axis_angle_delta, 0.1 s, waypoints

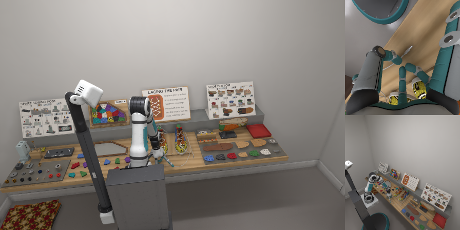R 392 -93 34, 0 -3 -100, 97 -23 1, 13, tips 0 -15 132, 113 -37 129, 8 11 132, -9 12 133, -113 -37 129. Base. Camera -838 -131 1203, 85 -6 -53, -10 -99 -5

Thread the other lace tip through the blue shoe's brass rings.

position: 0.1 0.6 -1.4; rotation: 0.26 0.02 -0.97 2.6; gripper: 1.4; thumb: 0.0 0.0 0.0; index: 0.0 -0.1 0.0; middle: 0.0 0.0 0.0; ring: 0.0 0.0 0.0; little: 0.1 0.0 0.2
base: 0.0 0.0 0.0
